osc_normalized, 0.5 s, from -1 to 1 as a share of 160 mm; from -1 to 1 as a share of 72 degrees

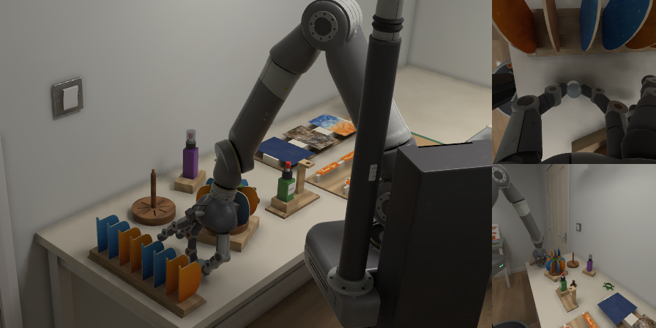R 296 373 35, -10 28 -96, 88 47 5, 20, tips 0 -23 176, 30 120 161, 0 20 178, -30 120 161. Base. Camera -1093 693 1050, 85 -26 -46, -26 -96 5

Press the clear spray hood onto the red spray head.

[0.002, -0.001, 0.529, -0.021, 0.006, -0.105, 0.94, 0.000, 0.031, -0.017, 0.000, -0.077, 0.050, 0.000, -0.032, -0.029, 0.000, -0.077, 0.050, 0.000, 0.000, 0.000]
